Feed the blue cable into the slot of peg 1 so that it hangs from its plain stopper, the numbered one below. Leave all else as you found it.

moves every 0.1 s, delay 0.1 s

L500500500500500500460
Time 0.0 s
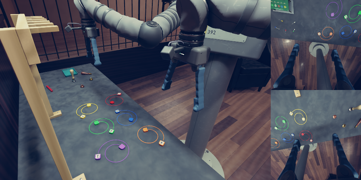C530 R444568441500600500448500586124e513527401 L536567350500600500449500586124e611514317

R498499507 L495503504500498500460
R494499517 L488507510499496500460
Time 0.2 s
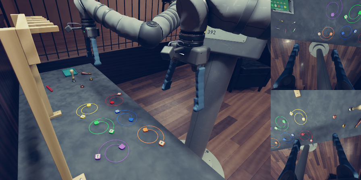C530 R444568441500600500448500586124e513527401 L536567350500600500449500586124e611514317

R488497533 L477514519498492501500
R482496548 L466521528497488501500
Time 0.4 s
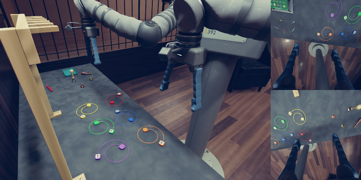C530 R443568443500600500449500586124e512527401 L534568351500600500447500585124e610514318

R478494559 L459528532495484502460e459512530
R477494564 L456531535495481503460e457514535
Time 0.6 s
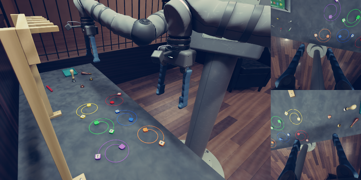C530 R440567452500600500449500586124e507526405 L528572356500600498440502580078e605515321

R477494565 L457534534494479504460e459516537
R478494563 L459535533495478504478e462515539
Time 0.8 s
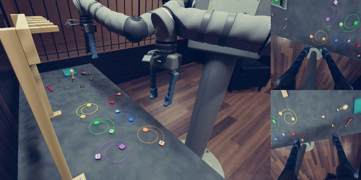C530 R436566463500600500448500586124e499524410 L520578362499600495432504573037e597517327

R481495554 L462537531495478504500e465517540
R486497541 L463538529495478505500
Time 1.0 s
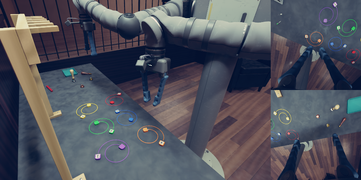C530 R432565473500600499449501586124e492522417 L513584367499600491423505564025e590520333

R491498525 L465542528494478506500
L466546527494478506500
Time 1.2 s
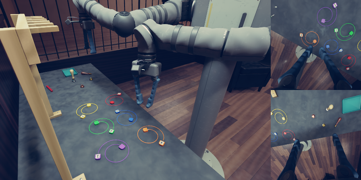C530 R430565480500600499448501586124e488521423 L507590372498599488415505553025e584522340

R498499505 L469550525495479506500
L472551522496482506500
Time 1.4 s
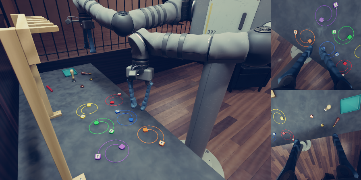C530 R429564481500600500448500586124e486520425 L502598376497599484409504542025e579526348

L478546517497486505500
L484536512498490504500
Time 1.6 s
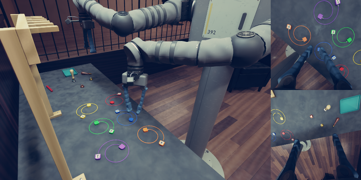C530 R429564482500600500448500586124e486520425 L497606380497598482405503532025e575530356

L491523507498494503500
L496512503
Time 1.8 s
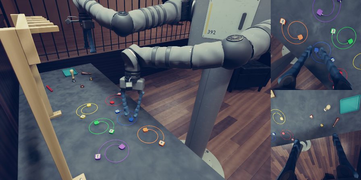C530 R429564482500600500448500586124e486521425 L495612382496598481404502526025e573533362

hold
hold
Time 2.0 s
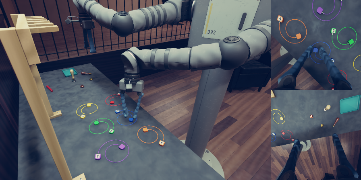C530 R429564482500600500448500586124e486521425 L494614382496598480403501525025e573535365

hold
L500501500
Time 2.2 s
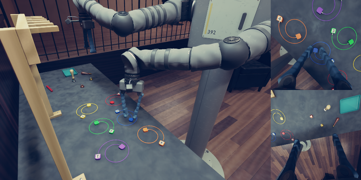C530 R429564482500600500448500586124e486521425 L494614382495598480403500525025e573535365

L499504501
L499508501500501500500
L499511501500502500500
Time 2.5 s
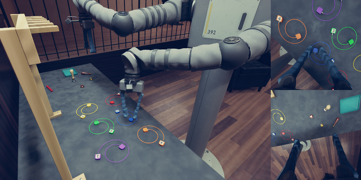C530 R429564482500600500448500586124e486521425 L494614382495598480403500525025e573535365

L499513501500503500500
L499513500
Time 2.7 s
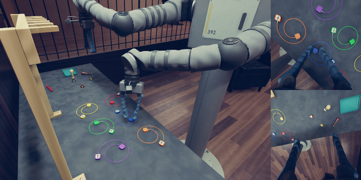C530 R429564482500600500448500586124e486521425 L494616383495598480403500526025e573536365

L499512500
L500510500
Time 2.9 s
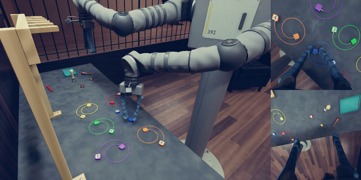C530 R429564482500600500448500586124e486521425 L493618383495598480404501528025e573537366

L500507500
L501505500
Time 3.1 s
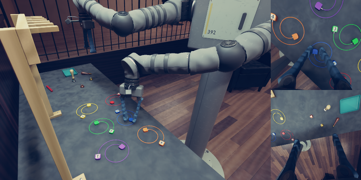C530 R429564482500600500448500586124e486521425 L493620383495598480404500528025e573538367

hold
L501505500500500500490
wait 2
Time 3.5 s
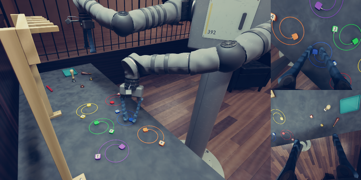C530 R429564482500600500448500586124e486521425 L493620383494598480404500528024e573538367

hold
hold
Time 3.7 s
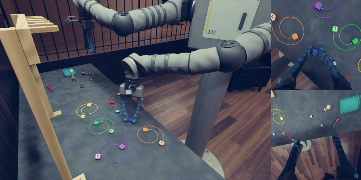C530 R429564482500600500448500586124e486521425 L493620383494598480404500528019e573538367

hold
L500505499500500500493
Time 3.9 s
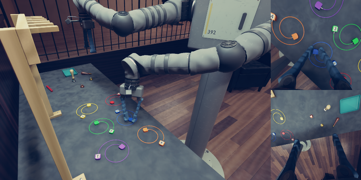C530 R429564482500600500448500586124e486520425 L493620383494598480404500528019e573538367

L500505499500500500504
hold
hold
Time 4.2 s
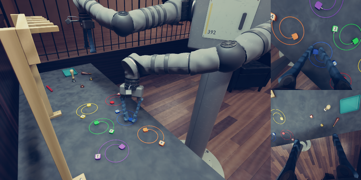C530 R429564482500600500448500586124e486520425 L493620383494598480404500528019e573538367

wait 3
L500497499
L500488500
L499474500500503502500
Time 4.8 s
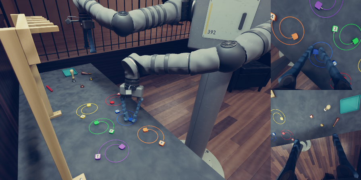C530 R429564482500600500448500586124e486521425 L493620383494598480404500528019e573538367

L498460502500506505500
L496451502499510509500
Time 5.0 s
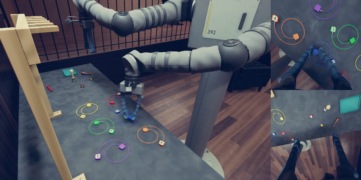C530 R429564482500600500448500586124e486521425 L493615383492598480404499530019e573537365

L496446503498513512500
L495444503497515514500
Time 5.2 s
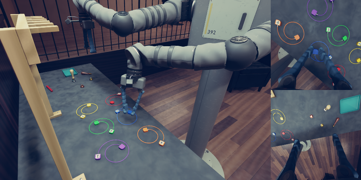C530 R429564482500600500448500586124e486520425 L492607383486597480407494535019e575534360

L495445503496516515500
L495448503495516516500
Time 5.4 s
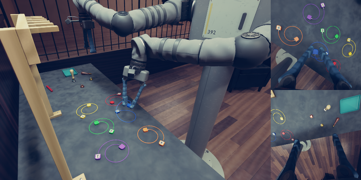C530 R429564482500600500448500586124e486520425 L492598384476595480411487544019e577530353

L495450503494516516500
L494452503493516516500
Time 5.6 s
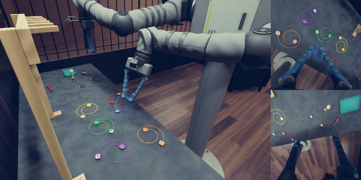C530 R429564482500600500448500586124e486520425 L491589384465591479417480552019e579527348

L494453503492516516500
L495454503491516516500e512483480
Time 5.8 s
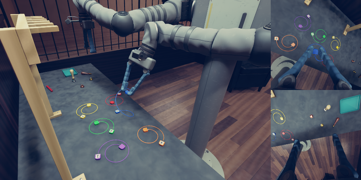C530 R429564482500600500448500586124e486520425 L490581385455587479424475561019e582524344

L495455503490515517500
L495455502489514517500
